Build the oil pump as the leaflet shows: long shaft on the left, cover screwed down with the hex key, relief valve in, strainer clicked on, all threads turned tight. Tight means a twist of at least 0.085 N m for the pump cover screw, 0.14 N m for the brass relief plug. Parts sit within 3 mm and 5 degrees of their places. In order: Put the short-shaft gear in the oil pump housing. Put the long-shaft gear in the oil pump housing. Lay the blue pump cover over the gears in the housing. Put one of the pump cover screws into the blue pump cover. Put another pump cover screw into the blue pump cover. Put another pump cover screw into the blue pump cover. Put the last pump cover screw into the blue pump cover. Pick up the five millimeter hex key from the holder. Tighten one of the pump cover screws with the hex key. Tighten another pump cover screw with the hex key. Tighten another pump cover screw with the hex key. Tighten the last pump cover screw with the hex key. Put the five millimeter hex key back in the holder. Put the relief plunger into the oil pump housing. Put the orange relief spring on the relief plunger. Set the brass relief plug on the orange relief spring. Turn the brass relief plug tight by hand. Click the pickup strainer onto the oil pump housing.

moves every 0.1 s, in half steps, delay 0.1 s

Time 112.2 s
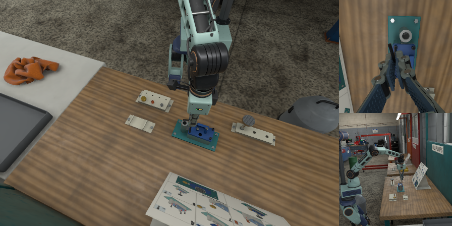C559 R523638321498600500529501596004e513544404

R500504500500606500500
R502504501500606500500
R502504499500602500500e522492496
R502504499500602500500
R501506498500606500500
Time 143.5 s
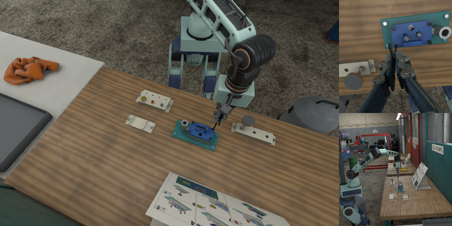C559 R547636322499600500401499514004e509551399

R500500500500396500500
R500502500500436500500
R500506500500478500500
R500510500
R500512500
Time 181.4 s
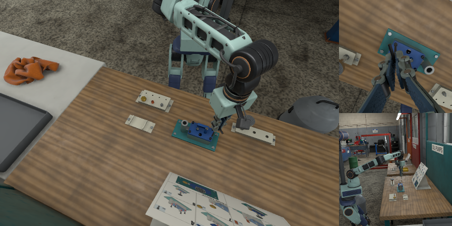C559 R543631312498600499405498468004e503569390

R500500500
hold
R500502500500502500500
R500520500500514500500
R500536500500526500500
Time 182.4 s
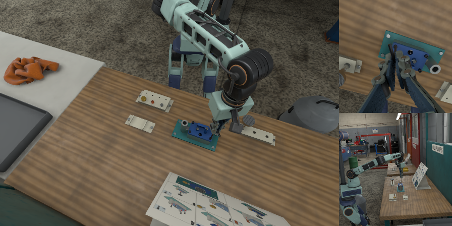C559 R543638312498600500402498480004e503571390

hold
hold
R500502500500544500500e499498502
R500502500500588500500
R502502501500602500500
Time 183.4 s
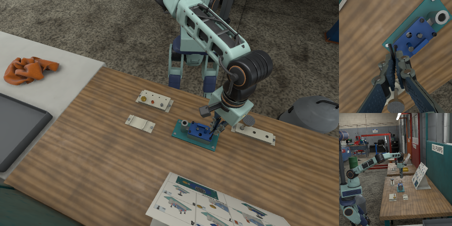C559 R543638312498600499457499590004e506564391

R502502499501604498500
R502502499501606498500e512482503
R502502499500606500500
R502502499500602500500e513484504
R502502499501604498500
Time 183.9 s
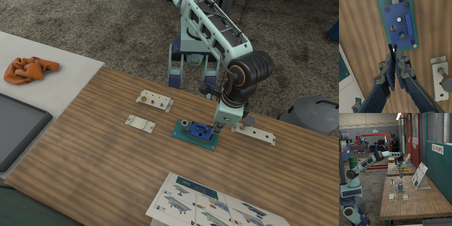C559 R543638312498600500542501591004e509560392

R502502501501606498500
R502502501501606498500e515482505
R502502499500606500500
R502502499500604500500
R502502501501604498500e516486503
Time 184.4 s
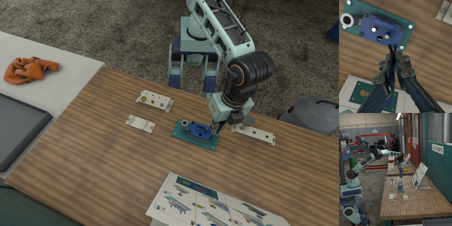C559 R543638312498600500599502513004e514555393

R502504501501602498500
R502504501501602498500
R504504501501604498500e518486503
R504504501501606498500
R502504499501602498500
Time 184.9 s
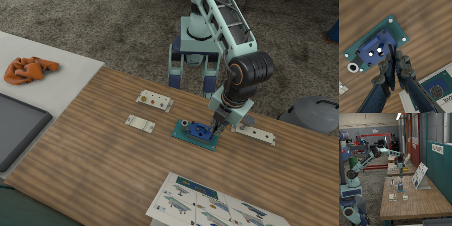C559 R543638312498600500557501418004e521549395

R502504499501602498500e518490501
R502504499500604500500
R502504501498604499500
R502504501498606499500e517490505
R502504499500606500500
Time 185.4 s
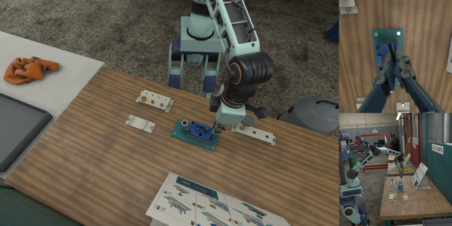C559 R543638312498600499464499407004e527546395

R502504499501606498500
R502504501500600500500
R502504501498576499500
R502504501500552500500
R502506501501542498500
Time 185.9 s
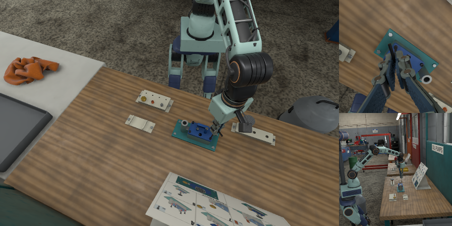C559 R543638312498600499410498457004e533544396

R502508501502540499500e538494499
R501508502502538501500e573490499
R502508501501526502500e563494500
Re530500498
hold
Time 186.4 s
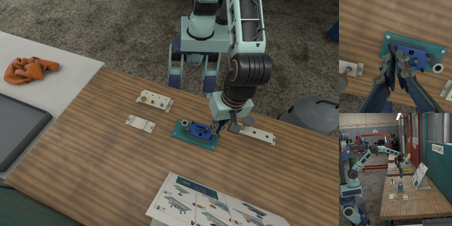C559 R543637312498600499401498487004e544542396

hold
R502498501501492498500
R502490501501478498500
R502490501500442500500
R499494502500408500500
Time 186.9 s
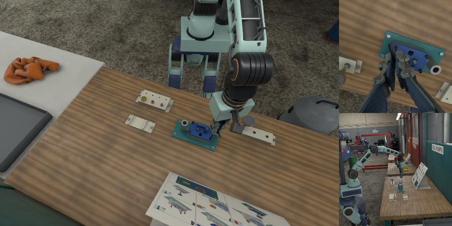C559 R543636312498600499406498466004e544542396

R498500501500392500500
R498500499500388500500
R500500500500392500500
R500500500500390500500e470508497
R500500500500390500500
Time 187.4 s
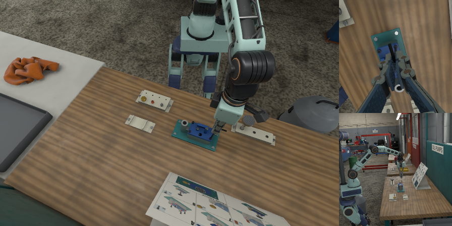C559 R543636312498600499470499405004e539542397

R500500500500388500500
R500498500500388500500
R500500500500390500500
R500500500500390500500
R500500500500390500500e470512495
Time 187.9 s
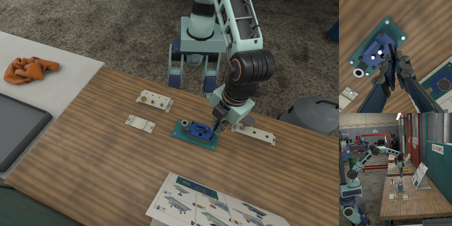C559 R543636312499600499568500426004e532544396

R500500500500388500500
R498500499500390500500
R500500500500390500500
R500500500500388500500
R500500500500392500500e474514495
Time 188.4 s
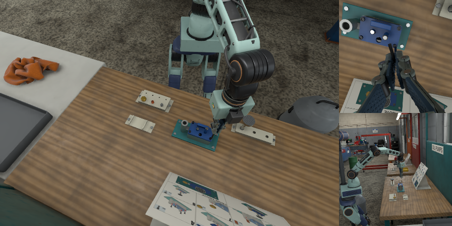C559 R543636312499600499595501533004e524547396

R500500500500390500500
R500500500500388500500
R500500500500388500500
R501500498500390500500e474520495
R500500500500390500500
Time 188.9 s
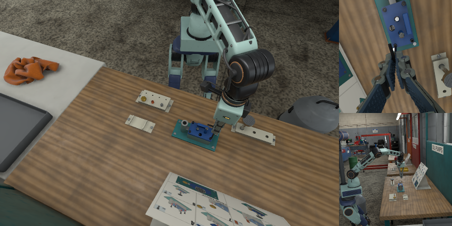C559 R543636312499600500530501596004e519551395

R498500499498390499500
R500500500498388499500
R500500500500388500500e478522496
R502500501500390500500
R500500500500390500500
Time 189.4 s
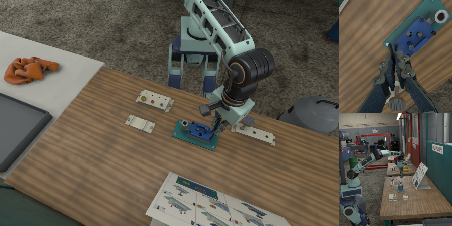C559 R543636312499600500432499573004e512556393

R500500500498388499500e481524494
R500500500498390499500
R498502499500398500500
R500502500500436500500
R500506500
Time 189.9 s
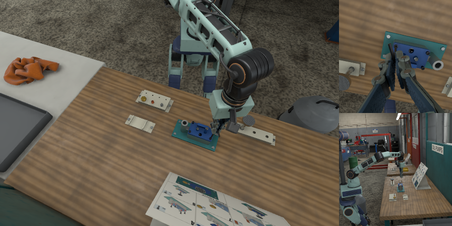C559 R543637312499600500402499482004e508562392

R500508500
R500512500500500500500
hold
R502504501
hold
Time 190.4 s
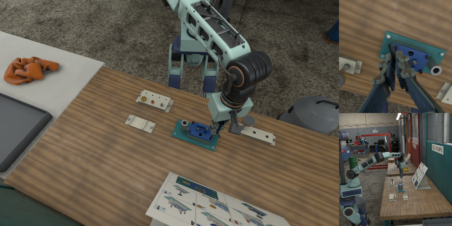C559 R543638312499600500402499480004e507562392

R502502501500500500500
R500502500500506500500
R500504500500544500500
R500504500500584500500e508490502
R500504500500602500500
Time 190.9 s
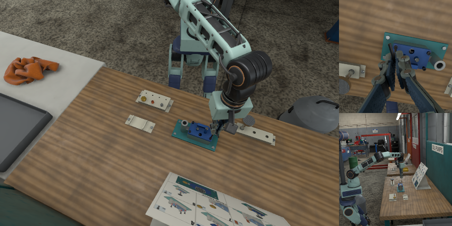C559 R543638312498600499401498512004e508561392

R500504500501606498500
R502504501501606498500
R502504501502606501500e516484503
R502504501502604501500
R502504501501606498500
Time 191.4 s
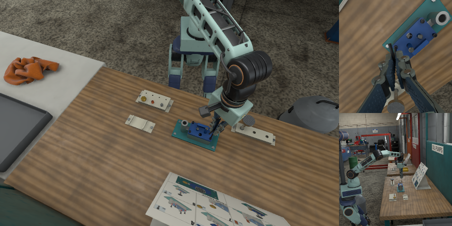C559 R543638312498600499456500590004e513555393

R502504501501606498500
R504504501501604498500
R504504501501606498500e518486503
R504504501501606498500
R504504501502604499500
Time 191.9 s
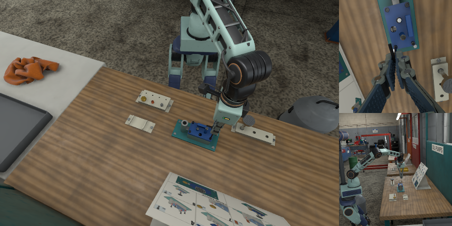C559 R543638312498600499542502591004e517551395

R504504501502606499500
R504506501500608500500e521490500
R504506501500608500500
R502506499501606498500
R502506499501606496500
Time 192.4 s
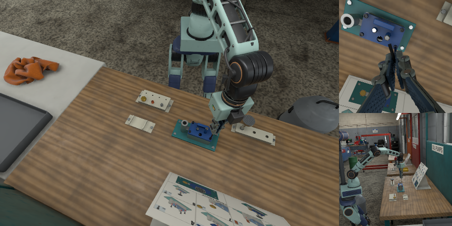C559 R543638312498600499599503514004e524547396

R502506499501604498500
R504506499500606500500
R504506499500606500500e521494498
R502506499501604498500
R502506499501606498500
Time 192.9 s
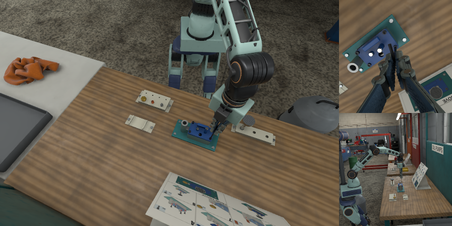C559 R543638312497600499566501425004e531545396

R502506499501606498500
R502506499500606500500
R502506499500606500500
R502508499500604500500e518496501
R502508499498608499500e516496501
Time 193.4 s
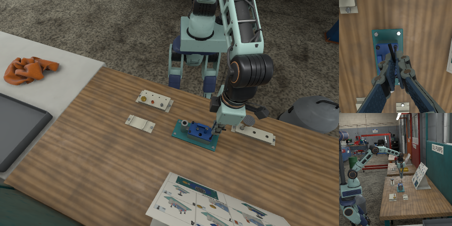C559 R543638312498600500474499403004e538543396

R500508500499606498500
R501508498501604498500
R501508498500606500500
R502508501500598500500
R502508501500562500500
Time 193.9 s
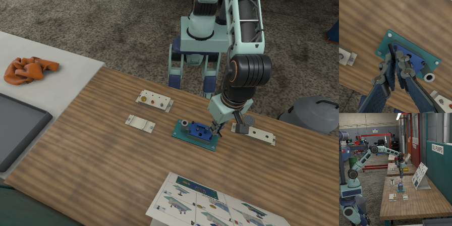C559 R543638312499600499405498469004e543543396

R501508498502524501500
hold
R500508500500500500500
hold
hold
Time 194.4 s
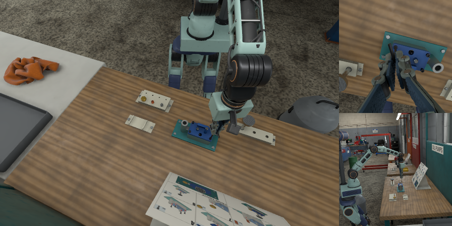C559 R543638312498600499401498487004e545542396

R500500500500492500500
R500492500500478500500
R502490501500444500500
R500494500500408500500
R501498498500392500500
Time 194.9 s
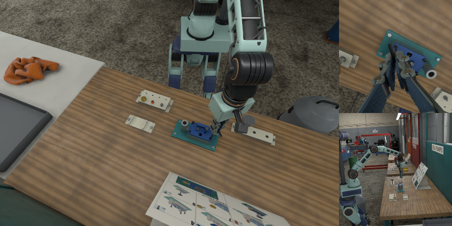C559 R543636312498600499410498457004e544542396

R501500498500390500500
R500500500500390500500
R499500502500390500500
R500500500500390500500
R500500500500390500500
